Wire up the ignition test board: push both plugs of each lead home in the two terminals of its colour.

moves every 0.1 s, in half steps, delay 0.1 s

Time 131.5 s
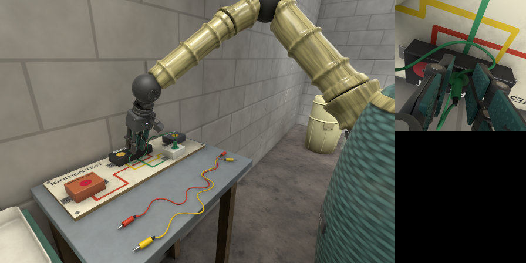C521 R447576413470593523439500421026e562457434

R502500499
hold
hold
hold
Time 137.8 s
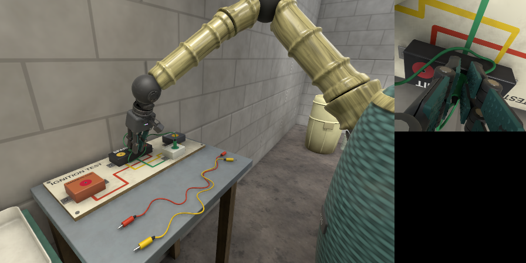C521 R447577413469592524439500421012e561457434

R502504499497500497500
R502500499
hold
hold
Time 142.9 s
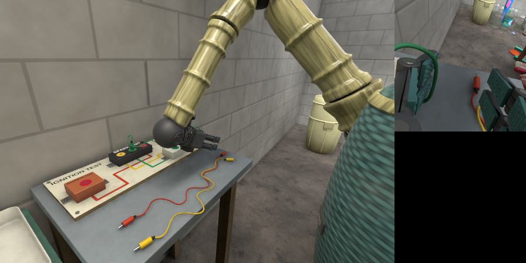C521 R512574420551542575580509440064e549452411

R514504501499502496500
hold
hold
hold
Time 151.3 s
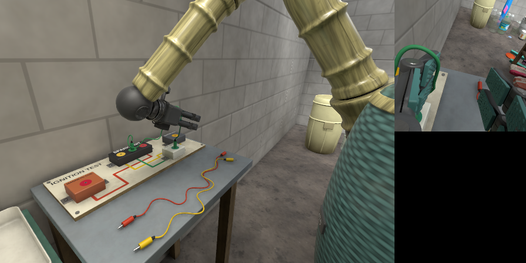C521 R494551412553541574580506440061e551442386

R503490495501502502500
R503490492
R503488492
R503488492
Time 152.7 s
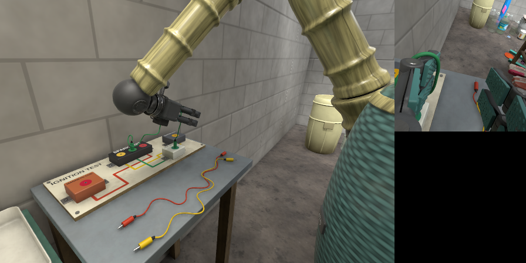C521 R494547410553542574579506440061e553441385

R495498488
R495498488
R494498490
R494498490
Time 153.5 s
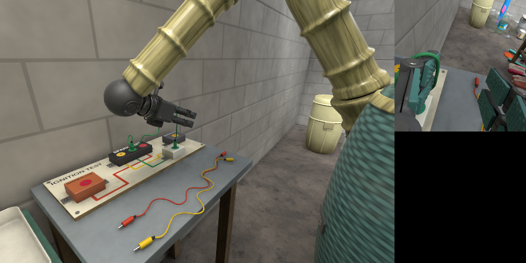C521 R490547406553541574579506439061e550442382

R494498490
R494498487
R495498488
R495498488
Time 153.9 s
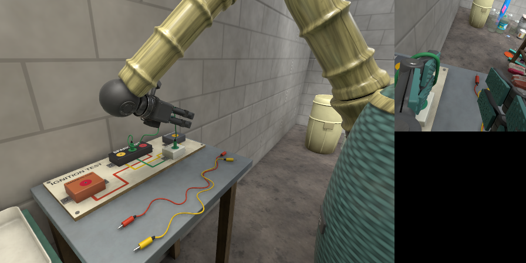C521 R489546404553542574579506439061e549442381

R494496487
R494496487
R494496487
R506500500
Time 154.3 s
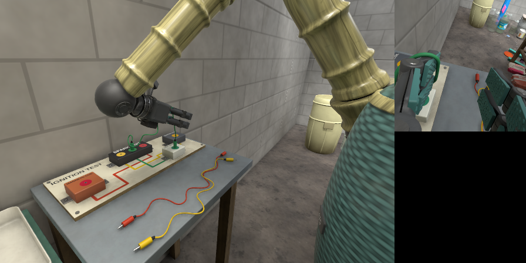C521 R487546403553542574579506439061e548443380

hold
hold
hold
hold
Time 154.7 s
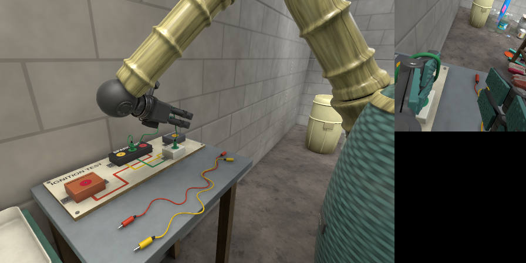C521 R488546403553542574579506439061e548443380

hold
R500498497
R498502494
R496506493
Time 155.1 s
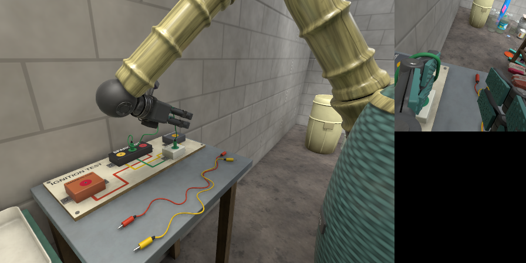C521 R487546403553542574579506439061e548443380

R495508491
R495506491
R496506493
R495508494
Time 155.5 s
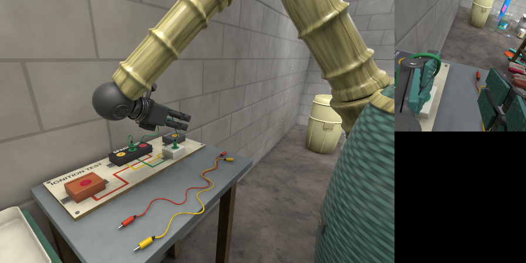C521 R486548402553541574579506439061e546444378

R495508494
R495508494
R495504491
R495500491
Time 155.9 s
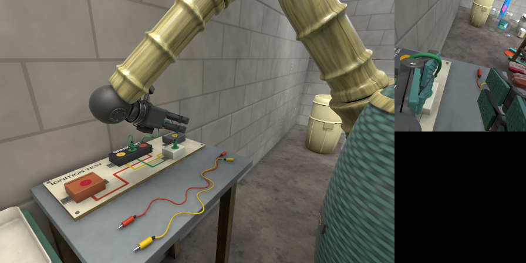C521 R484549401553541574579506439061e545445378

R495498491
R496498490
R495496488
R495496488
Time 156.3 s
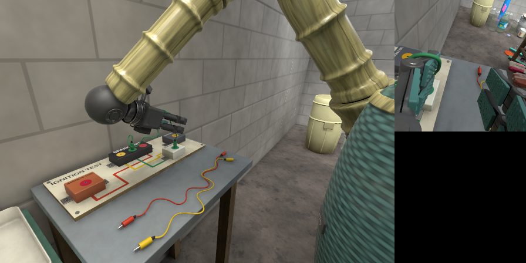C521 R483549399553541574579506439061e544446376

R495496488
R495496488
R495496488
R494496490e483514504
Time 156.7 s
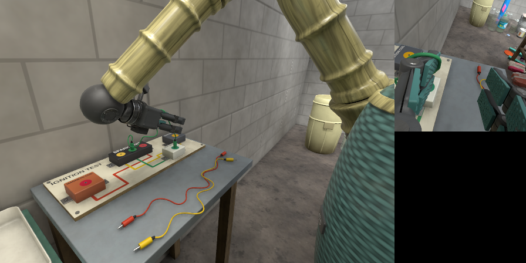C521 R482548397553542574579506439060e543446375

R494494490
R495496488
R497496487
R496496490
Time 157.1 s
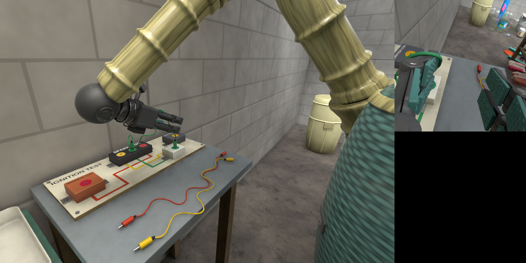C521 R480548395553542574579506439060e542446375

R499498496
hold
hold
R502500496498498501500
R500498494491498508500
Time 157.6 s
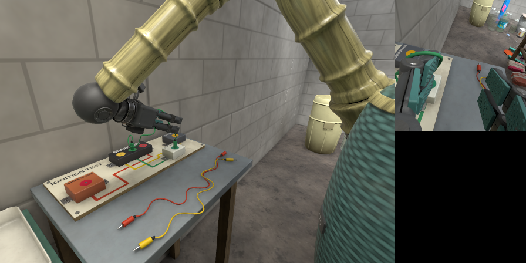C521 R480547395553542574579506439060e542447374

R498494491482498516500
R498492491479498515500
R499492493482498513500
R498494491486500512500
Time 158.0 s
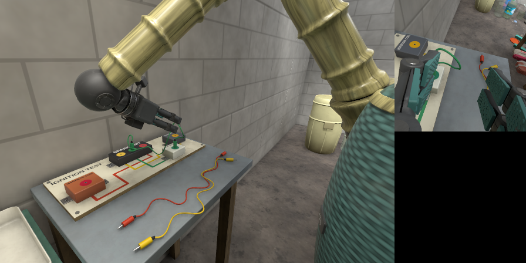C521 R479546393548554569580506440061e547443379

R498492491488500510500e506502534
R499492493487500509500
R500492494488500508500
R499492493491500508500
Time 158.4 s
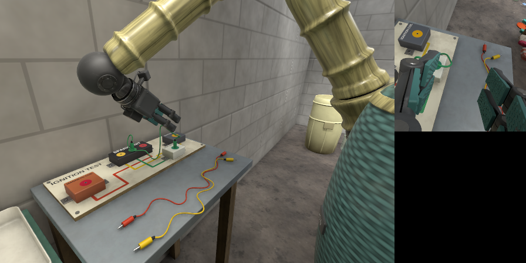C521 R478545392543564564580506440061e552441385

R499492490491498508500
R498492491491498508500
R499492493491500508500
R499492493491500508500
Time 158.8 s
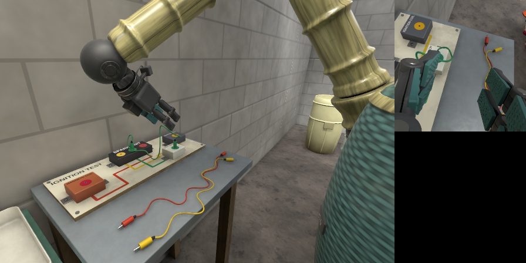C521 R478543390539571559580506440061e555440389

R499492493491500505500
R499492493493500504500
R499492493494500505500
R501490492492498507500
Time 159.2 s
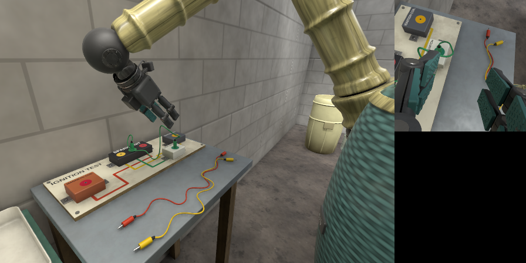C521 R477541389536576555579506440061e558439392

R501490492492498507500
R499492493492500507500
R499494493494500505500
R499492493494500505500
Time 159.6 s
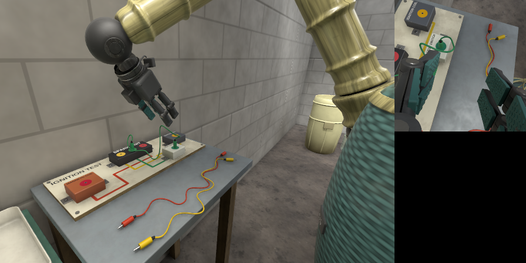C521 R476539388532580551580506440061e561437394

R500492494495500504500
hold
hold
hold
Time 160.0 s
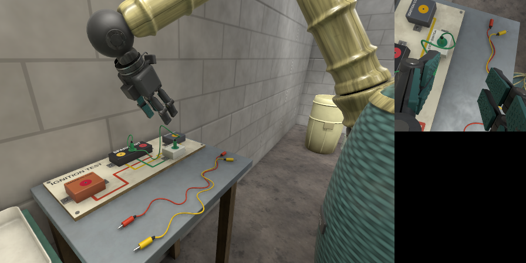C521 R476537387530582548579507440061e563437396

R519508510503500497482
R541516526508500493500e494508511
R561528543514502488500e494506511
R575540554518502481500e490506504
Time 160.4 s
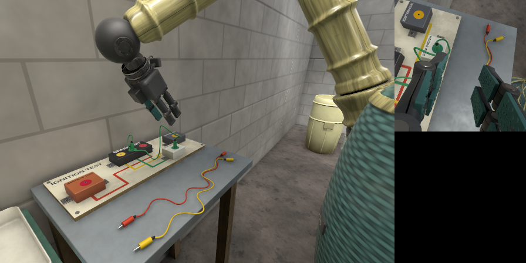C521 R482540391533579551580506440043e564437397

R585552559523502478500e482510497
R593562565526502475500e471514494
R594570567526502475500e458520491
R590578565527502476500e444528490
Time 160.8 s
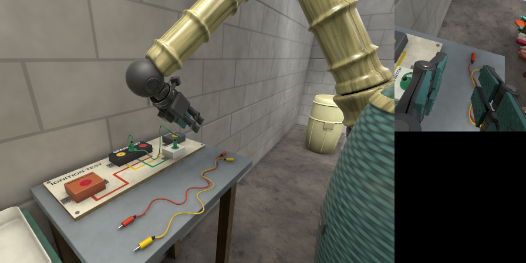C521 R500552404545563563580503439043e564437396

R585584562526502478500e431540491
R580586555523502478500e421548494
R567582548518502481500e422552499
R553572536514500488500e430552505
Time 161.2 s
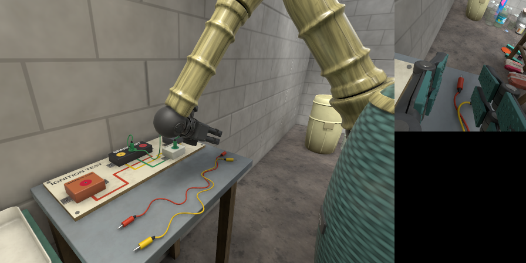C521 R518569417555543571579501439043e554442394

R535556525
R524542516502500499500
R515524508
hold
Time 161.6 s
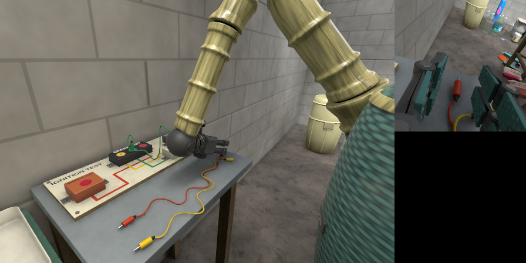C521 R525580423557538573579500438043e544449395

hold
hold
R507508502500498500480
R512514505
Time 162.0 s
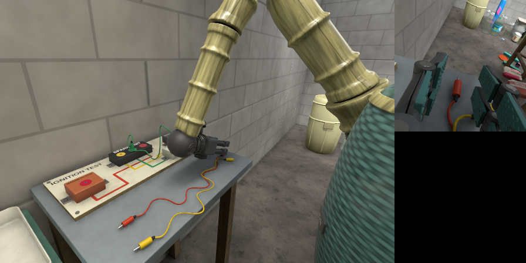C521 R525580423557538573579500439043e544449395

R511512504500498500500
R507510505
R507512505
R508514506
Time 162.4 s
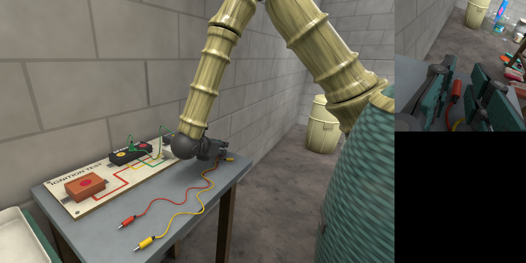C521 R527583424556538574580500440023e543450396

R509516508
R507514508
R505512506e486518515
R505508503e488516513
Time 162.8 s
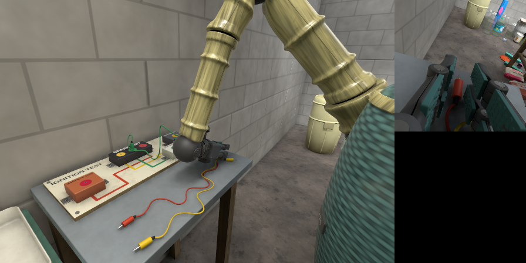C521 R528586426556538574580500439023e541452397

Re490512506
hold
hold
R502502499500500500478
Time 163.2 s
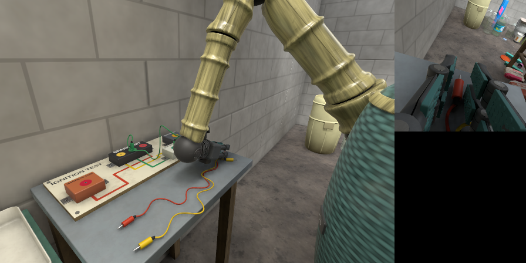C521 R528586427556538574580500439022e541453398

hold
hold
hold
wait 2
R490486485
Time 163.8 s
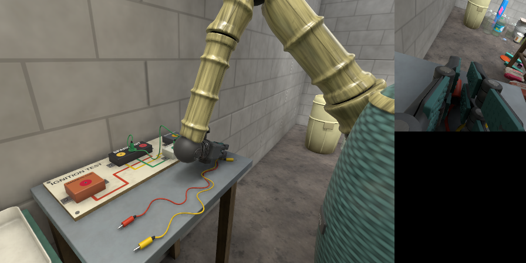C521 R528586427556538574580500439012e541453398

R477468470501500502500
R461448455501504507500e514482483
R450432445498510513500e527474485
R435420443496516522500e535468483
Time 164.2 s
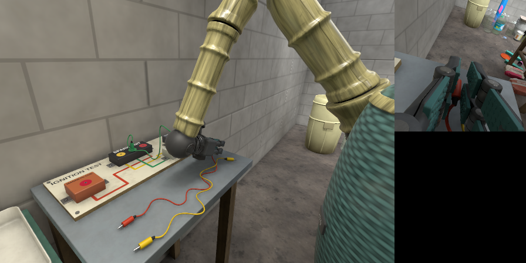C521 R522578419556540573578503438012e544449394

R425414441496522532500e536470487
R415412444496528538500e535474491
R411416452494532542500e529480496
R412424462494536548500e524486500
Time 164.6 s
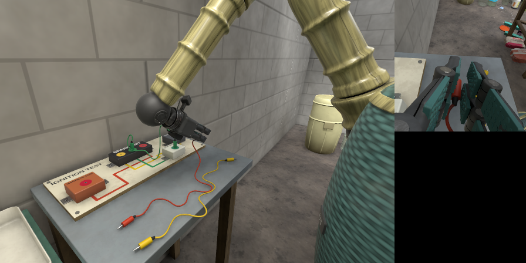C521 R504560407556556561564518425012e554441390

R417434468495536549500e520490504
R422446477495534549500
R424454486492534549500
R429464495492534549500
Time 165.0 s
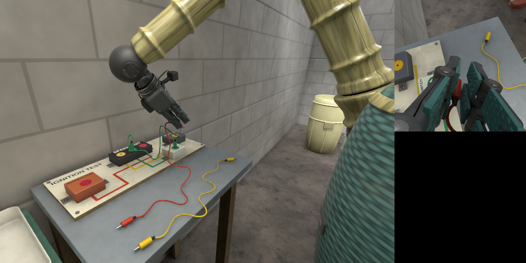C521 R486546401546577545533532411012e562436389

R433472499493534551500
R436482502493534551500
R440488507493534551500e509500519
R444498514493536551500e508500522
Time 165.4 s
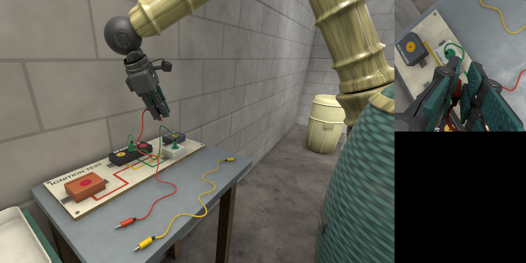C521 R472540401525592531498533406012e567434391

R448506519493536551500e507500518
R450518525493534551500
R455528531495534552500
R460544542495534552500
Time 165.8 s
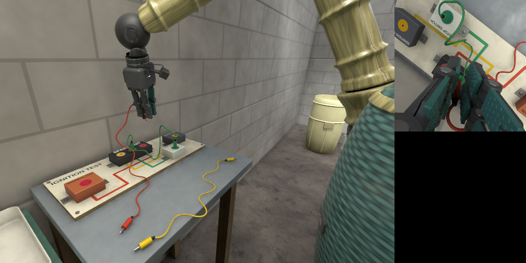C521 R460542405498597524463521409012e572432393

R469558553494534548500
R479568558494526539500
R489568557497518527500
R498556547499508514500
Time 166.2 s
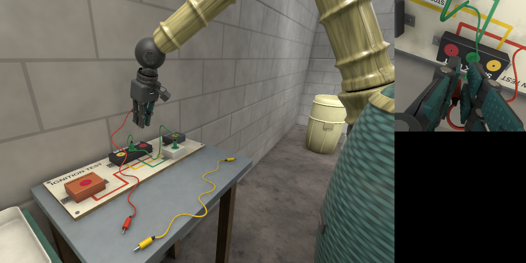C521 R454552415475594522442504418012e572432392

R503542534
R504524520
hold
hold
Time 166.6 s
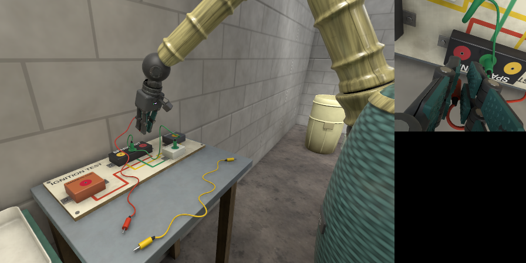C521 R453562423470592523439500420012e568434394

hold
hold
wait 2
R503504497
R503518497497502503500e481516524
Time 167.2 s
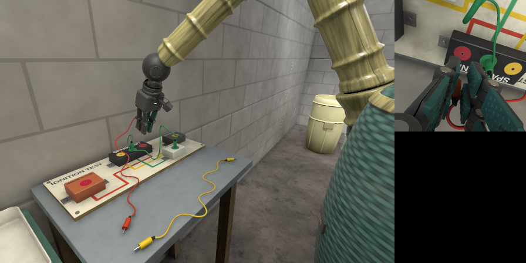C521 R453562423470592523439500421012e568434394

R505532496494500505500e479520534
R506538498
R505534496497500503500
R502526496
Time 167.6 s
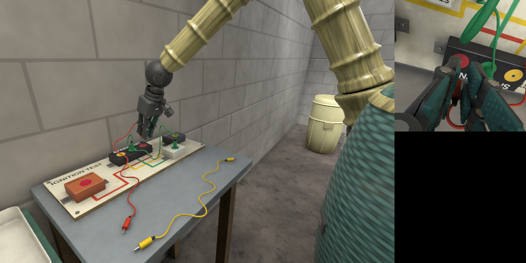C521 R454567423468592520439496421012e566435396

R502522499
R503518500
R502514499
R503510497
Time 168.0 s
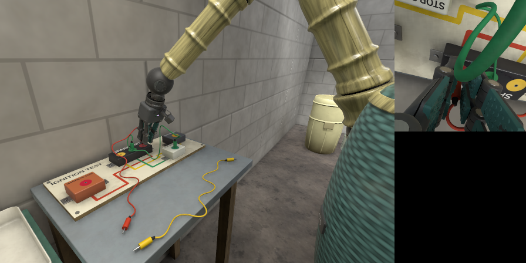C521 R454572422467592520439495421012e563437396

R502510499
R502510499
R502510499
hold
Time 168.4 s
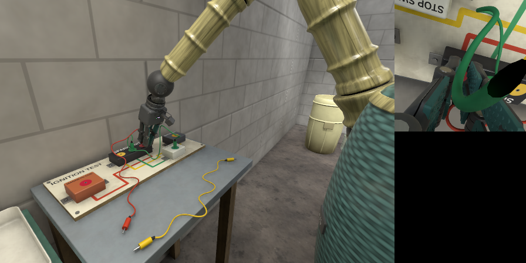C521 R454574422467592520439495421012e562437395

hold
hold
hold
R499510498
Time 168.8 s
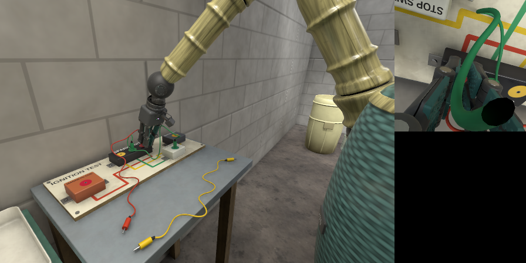C521 R454575422467592520439495421012e562438395

R499516498500500497500
R499520498
R500524500497500497500
R500528500
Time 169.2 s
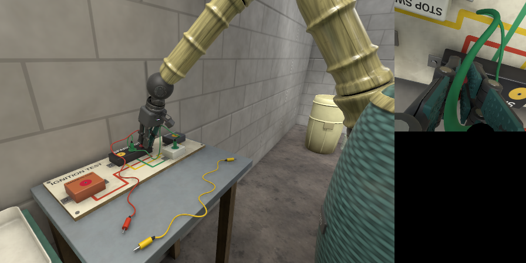C521 R454576422468592521439496421012e560438394

R500528500
R500528500496498495500
hold
hold
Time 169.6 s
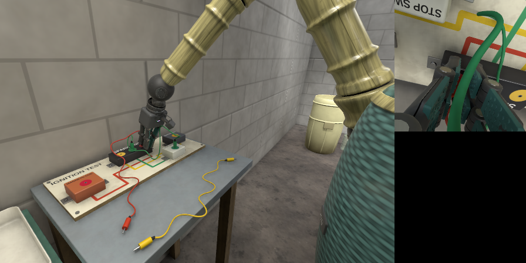C521 R454577422467592521439496421012e559438394

R499518498496500495500
R499508498
R499504498497500497500
R499502498
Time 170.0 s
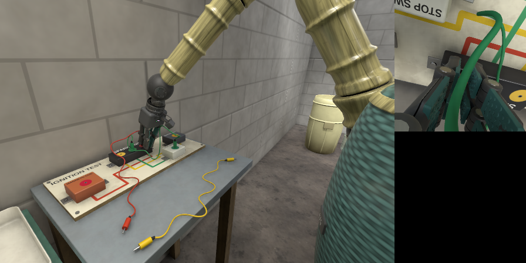C521 R454577422468593520439496421012e560438394

R499500498
hold
hold
R502500499
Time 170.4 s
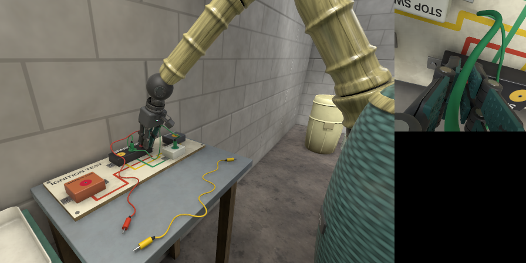C521 R454576422468593520439496421012e560438395

R503502497
R503506497
R502512499
R502516499
R502520499497500497500
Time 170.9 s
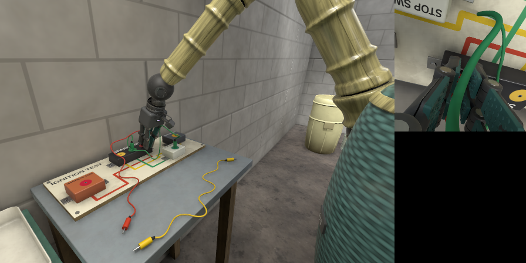C521 R454577422467592520439496421012e560438395

hold
hold
R502510499
R502502499499500496500
R502500499
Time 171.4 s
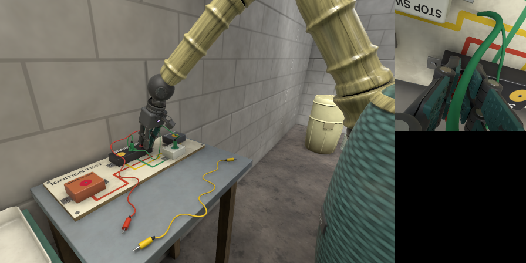C521 R454577422467592520439496421012e560438394

hold
hold
R502500499498500501522
hold
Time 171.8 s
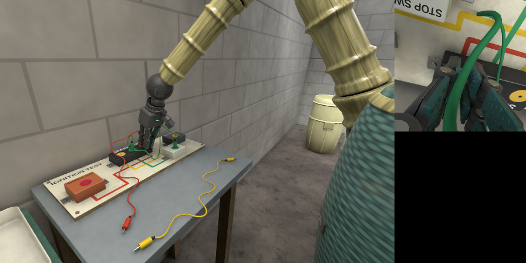C521 R454577422468593520439496421012e560438395

R502500499500500500500
hold
hold
hold
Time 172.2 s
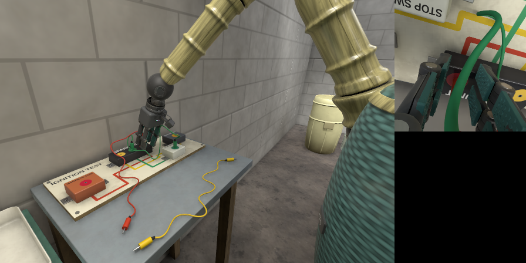C521 R454576422468593520439496421034e560438395

hold
hold
R499480496
R498456491e513500521
R499428480496502498500e528494526
